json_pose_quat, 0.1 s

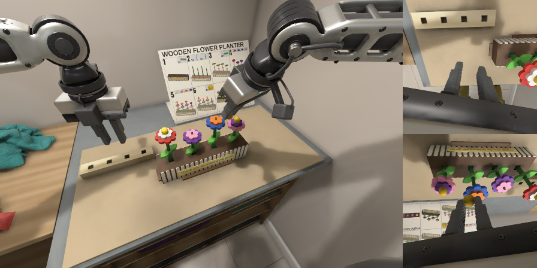R 426 -160 1045, 39 18 -90, -41 91 0, 17. L 429 128 1011, 0 0 -100, -9 -100 0, 26. Base. Head -13 44. Camera 120 -18 1285, 70 -16 -69, -22 -98 0
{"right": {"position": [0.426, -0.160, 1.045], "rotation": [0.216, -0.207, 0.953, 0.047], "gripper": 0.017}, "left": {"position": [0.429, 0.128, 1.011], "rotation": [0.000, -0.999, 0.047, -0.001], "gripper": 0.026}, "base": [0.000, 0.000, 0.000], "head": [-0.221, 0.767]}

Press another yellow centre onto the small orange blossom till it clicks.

{"right": {"position": [0.427, -0.158, 1.047], "rotation": [0.217, -0.207, 0.953, 0.048], "gripper": 0.000}, "head": [-0.222, 0.766]}
